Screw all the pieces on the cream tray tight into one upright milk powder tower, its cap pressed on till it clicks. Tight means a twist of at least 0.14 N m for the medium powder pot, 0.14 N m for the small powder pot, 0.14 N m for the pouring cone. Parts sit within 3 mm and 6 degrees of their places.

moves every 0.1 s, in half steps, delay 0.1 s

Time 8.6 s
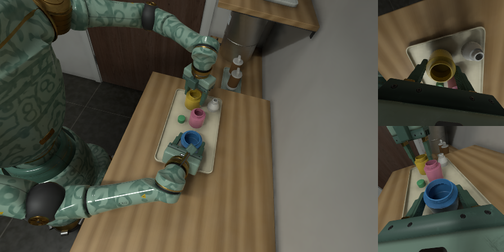C555 R524651341535533588593500463072e434636280 L526653385500600500576500435064e479605439

L495442489500472500500
L494428475500448500500e517464485
L491424456500426500500e525454473
L492432437499416503500e530450458
L492450415499428503500e532460442
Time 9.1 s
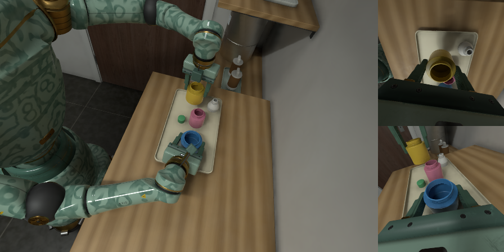C555 R524651341535533588593500463072e434636280 L525636378500600500597500476064e484595433

L491468402500446500500e533470428
L492486397500464500500e530486420
L495496397500478500500e525492419
L496506406499486498500e520494422
L496508418499488498500
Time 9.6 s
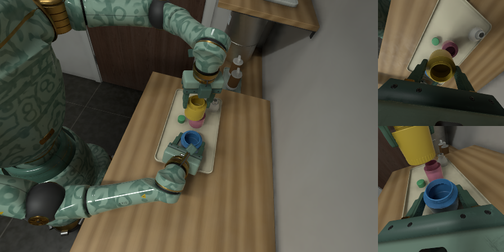C555 R524651341535533588593500463072e434636280 L523630351500600501599500515064e492589411

L497514434497488499500
L499522449497490499500
L500524469499492498500
L499520487500492500500
L498512497
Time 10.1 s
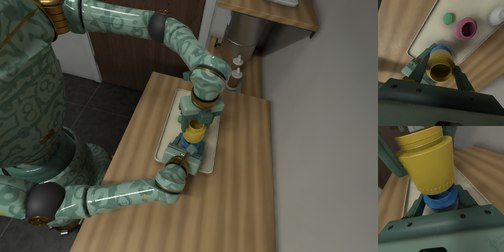C555 R524651341535533588593500463072e434636280 L523636336500600500597500525064e493593401

hold
hold
L500498500
L500500500
L499504503
L499506506
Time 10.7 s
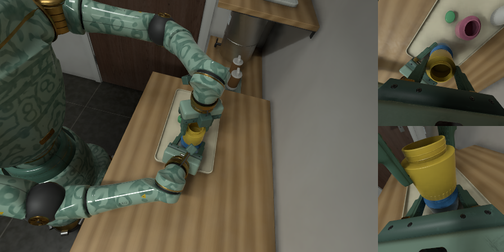C555 R524651341535533588593500463072e434636280 L523637336500600500596500526064e493594401

L500508504
L499510503
L498510501
L498510501
L500510500
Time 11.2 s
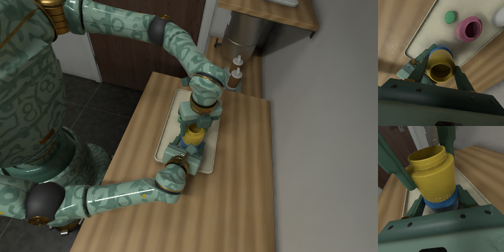C555 R524651341535533588593500463072e434636280 L523640337500600500596500526064e493596402

L500510500
L500510500
L500498500
hold
hold
